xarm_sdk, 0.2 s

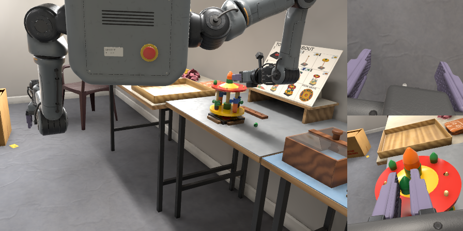R 424 -454 1025, 89 40 -24, 41 -91 -2, 18. L 479 454 754, 21 11 -97, 1 -99 -11, 94. Base. Camera -931 -58 1300, 94 -8 -32, -7 -100 4
right.set_servo_cartesian([424.2, -453.6, 1024.5, -174.4, -76.3, 18.5])
right.set_gripper_position(159)
left.set_servo_cartesian([479.0, 453.8, 754.5, -173.4, -12.3, -0.7])
left.set_gripper_position(850)
base.move(0.0, 0.0, 0.0)

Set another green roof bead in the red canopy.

right.set_servo_cartesian([420.3, -430.6, 1016.7, -176.4, -84.4, 20.7])
right.set_gripper_position(3)
left.set_servo_cartesian([479.0, 453.8, 754.3, -173.4, -12.3, -0.7])
base.move(0.2, -0.1, 0.0)
